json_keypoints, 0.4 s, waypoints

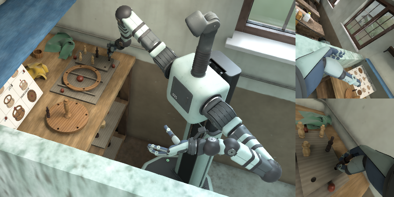R 118 -676 80, 31 -10 -95, -33 -95 0, 10, tips 13 28 104, 19 49 105, 5 52 105, -8 34 50. L 421 215 446, 34 -93 10, -92 -31 25, 81, tips 13 10 103, 18 -89 104, 3 -89 105, -11 -90 102. Base. Camera 1026 869 1553, -44 -54 -72, -83 55 9
{"right": {"points": [81.4, -664.2, 193.7, 123.0, -662.1, 80.1, 113.3, -690.4, 80.0], "thumb": [12.8, 27.9, 104.4], "index": [19.5, 49.1, 105.4], "middle": [4.8, 51.7, 105.2], "ring": [-8.3, 34.3, 50.3]}, "left": {"points": [380.0, 327.3, 433.2, 374.9, 199.7, 458.2, 467.2, 230.7, 433.0], "thumb": [12.6, 10.3, 103.3], "index": [17.7, -89.0, 104.3], "middle": [3.4, -89.5, 105.3], "ring": [-10.6, -90.1, 102.1]}, "base": [0.0, 0.0, 0.000]}

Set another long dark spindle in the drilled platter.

{"right": {"points": [81.7, -664.0, 204.5, 121.8, -666.6, 91.1, 115.3, -685.5, 90.9], "thumb": [14.0, 44.0, 99.1], "index": [18.0, 40.5, 102.4], "middle": [4.6, 43.3, 101.9], "ring": [-8.3, 35.3, 47.6]}, "left": {"points": [380.1, 327.6, 433.0, 374.9, 200.1, 458.1, 467.3, 231.1, 433.0]}, "base": [-0.2, -0.1, 0.000]}
